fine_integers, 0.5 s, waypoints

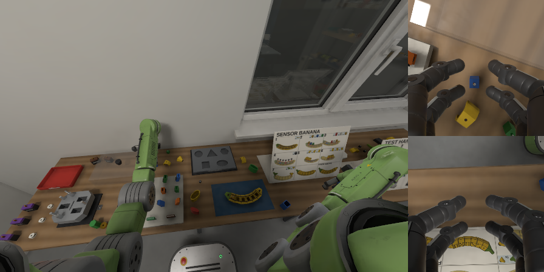R 290 -600 147, 0 0 -100, 0 100 0, 22, tips 18 -19 147, 18 19 147, -18 19 147, -18 -19 147. L 585 258 66, -9 25 -96, 95 32 0, 27, tips 18 21 147, 18 -21 146, -18 -21 147, -18 21 146. Base. Camera 113 -9 747, 68 -7 -73, -10 -100 0
29031,-59987,14664,-1,-31403,-20,2219,1842,-1882,14679,1842,1937,14696,-1842,1937,14696,-1842,-1887,14692,58475,25838,6555,-16996,-23690,-2246,2677,1844,2141,14675,1842,-2136,14650,-1842,-2139,14675,-1842,2107,14630,0,0,0

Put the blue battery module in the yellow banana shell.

29055,-59980,14652,-2,-31398,-4,2188,1842,-1877,14682,1842,1923,14710,-1842,1923,14710,-1842,-1925,14713,58395,25802,5014,-17020,-23698,-2278,2719,1844,2199,14601,1842,-2144,14645,-1842,-2066,14676,-1842,2032,14630,-10,-13,-1
